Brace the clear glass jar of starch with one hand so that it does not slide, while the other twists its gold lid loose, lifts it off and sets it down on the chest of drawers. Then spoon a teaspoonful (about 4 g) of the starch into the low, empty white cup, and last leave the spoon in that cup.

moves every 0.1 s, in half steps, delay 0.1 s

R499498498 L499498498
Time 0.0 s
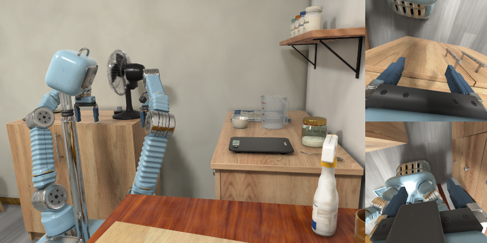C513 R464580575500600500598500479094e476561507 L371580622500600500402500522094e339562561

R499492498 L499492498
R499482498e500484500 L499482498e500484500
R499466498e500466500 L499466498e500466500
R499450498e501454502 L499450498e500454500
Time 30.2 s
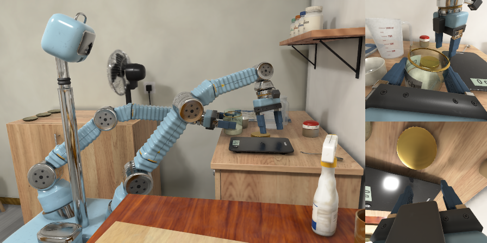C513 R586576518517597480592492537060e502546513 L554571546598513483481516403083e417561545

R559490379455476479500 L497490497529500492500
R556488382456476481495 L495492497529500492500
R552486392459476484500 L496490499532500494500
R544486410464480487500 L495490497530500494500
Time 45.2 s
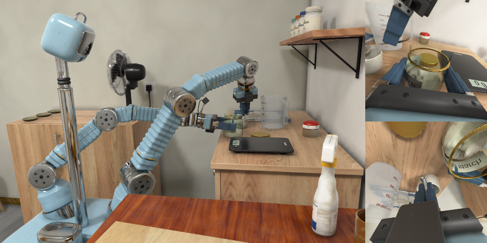C513 R567568568507593537403516479007e495541516 L554575546597514481481500402083e417562547

R495490504483482461500
R495488504487478460500
R497486503489476461500
R497486503489474461500
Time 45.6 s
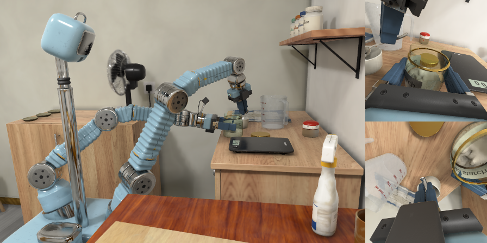C513 R567567569527592529414536464007e487537512 L554575546597514481481500402083e417562547

R497488503489474461500
R496488506489474461500
R496488506489472461500
R496490506488472464500
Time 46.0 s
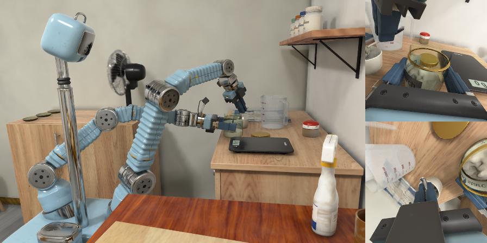C513 R567565570545585528434553447007e480534506 L554575546597514481481500402083e417562547

R496490506489470466500
R496490506489470466500
R497488505489470468500
R497490503490472472500
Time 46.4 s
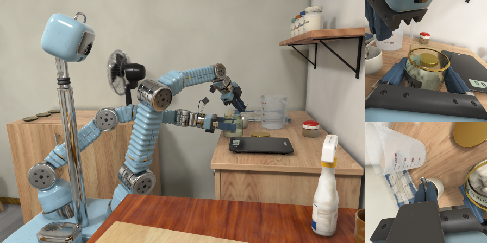C513 R566564572558575532460561431007e473533501 L554575546597514481481500402083e417562547

R497492503492478477500e482498489
R496494501495486485500e486498496
R498496501497492492500
hold
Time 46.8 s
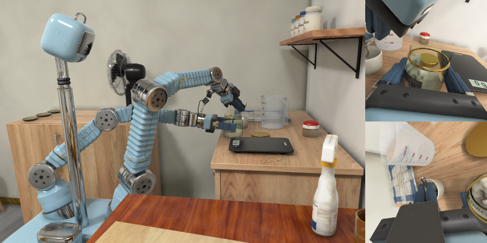C513 R566563572563568537478561424007e469532498 L554575546597514481481500402083e417562547

R497496499
hold
hold
hold
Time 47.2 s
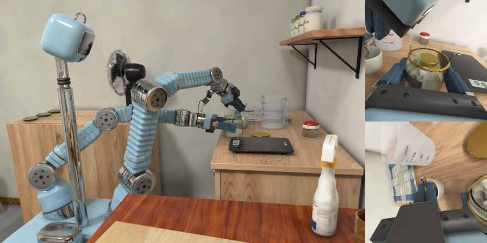C513 R566563573563568538479561424007e469532497 L554575546597514481481500402083e417562547

hold
R497498499499506504500
R497500497502514512500
R497502497505526521500
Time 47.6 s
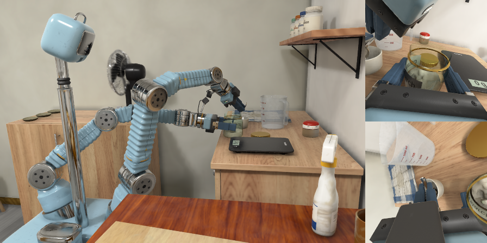C513 R566563572562569536476561424007e469532498 L554575546597514481481500402083e417562547

R498502494508538529500
R498504494508544535500
R496506495509546539500
R496508495510546541500
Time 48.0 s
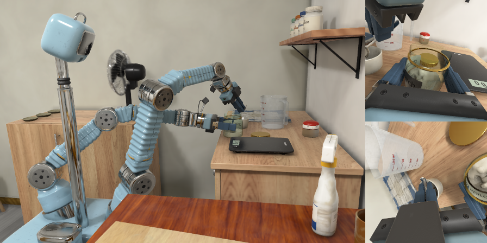C513 R566564572555580525446556437007e474533503 L554575546597514481481500402083e417562547

R496508495510546543500
R496508495510546543500
R496508495511544545500
R496510495513544544500
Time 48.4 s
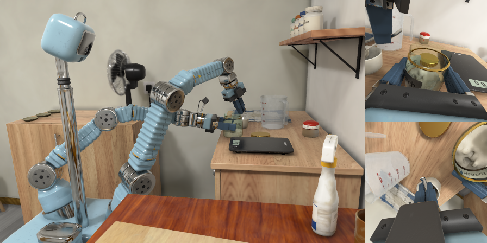C513 R565567571536592516416539463007e484536511 L554575546597514481481500402083e417562547

R497510497513542544500
R497510497511536540500
R497510499510530537500
R498512501508522529500
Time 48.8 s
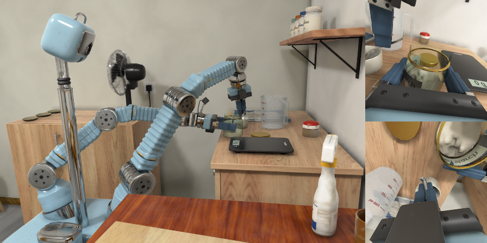C513 R565569570512598518402514490007e494542519 L554575546597514481481500402083e417562547

R499512503505516521500
R498510501502508512500
R498504501501506508522
R498500501
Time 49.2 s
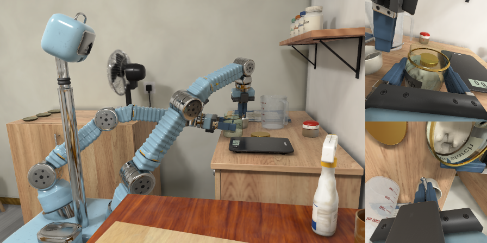C513 R565572571501598520400501500007e500546523 L554575546597514481481500402083e417562547

hold
hold
hold
hold
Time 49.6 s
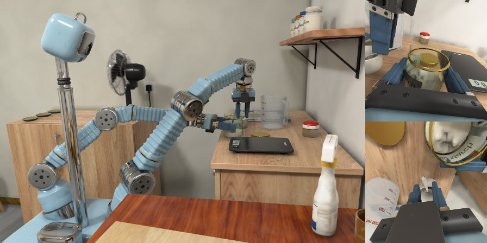C513 R565572571500598520400500501029e501547523 L554575546597514481481500402083e417562547

R497492491
R496486482
R497474472501496496500
R497462467501490489505
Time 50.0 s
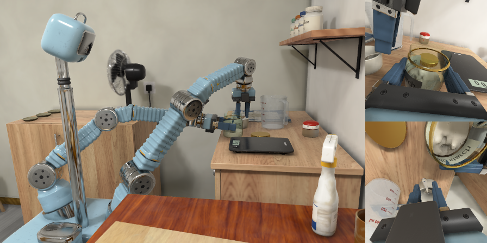C513 R565571569500598520400500501029e501546523 L554575546597514481481500402083e417562547

R501446477502476476500
R500436494502464463513
R499430504501448451500
R497434505499440446514
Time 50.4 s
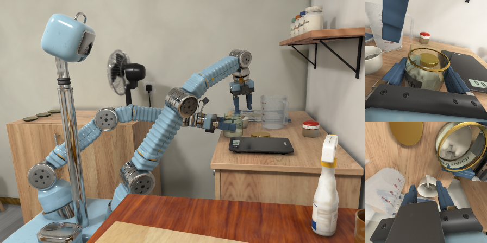C513 R565561566514596522403518482047e497543519 L554575546597514481481500402083e417562547

R496444493494434443500
R491452480487430441515
R489464466481426443500
R486476458475424445514
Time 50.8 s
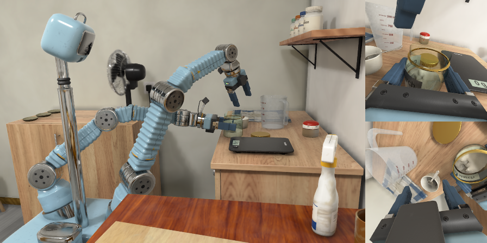C513 R565551564538588529434548442075e484536510 L554575546597514481481500402083e417562547

R483488455471422446500
R477494457466418448505
R474502460465418451500
R468506462463418451500
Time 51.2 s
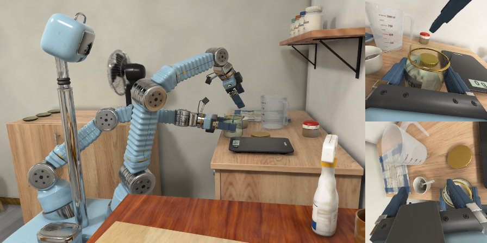C513 R561549556550579536493546411094e469532498 L554575546597514481481500402083e417562547

R463512464463416453500
R457516466463416453500
R458522468469424458500
R463526472477436463500e480524433
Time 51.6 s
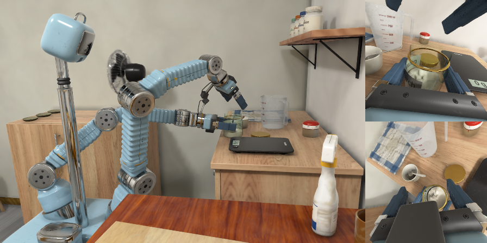C513 R554553550551572547553516417094e460534484 L554575546597514481481500402083e417562547

R478528484486458477500
R491530497492478488500
R502530506496492495500
R505530509
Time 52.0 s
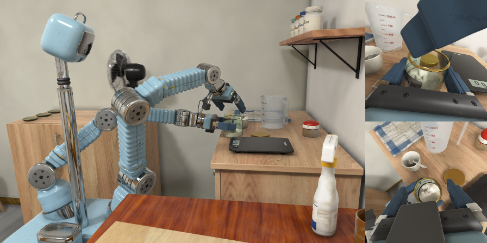C513 R551559547548569554574500433094e457537474 L554575546597514481481500402083e417562547

R504522507
R501512504500500500460
R501504502500500500460
R500500500500500500460
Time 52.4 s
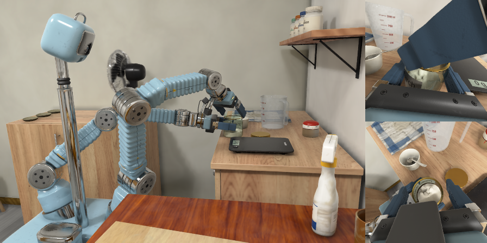C513 R552563549548569554575500434084e457538474 L554575546597514481481500402083e417562547

R499496498500500500460
R499496498500500500490
R499496498500500500490
R499496498500500500490
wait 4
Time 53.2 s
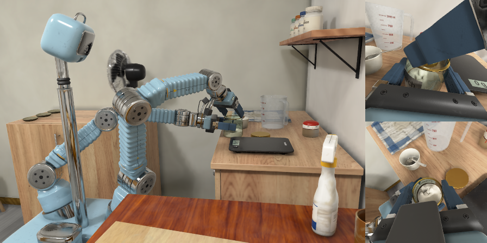C513 R552564549548569554575500434070e458538474 L554575546597514481481500402083e417562547

L497496499
hold
hold
R497496499
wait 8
L497496499500500500511
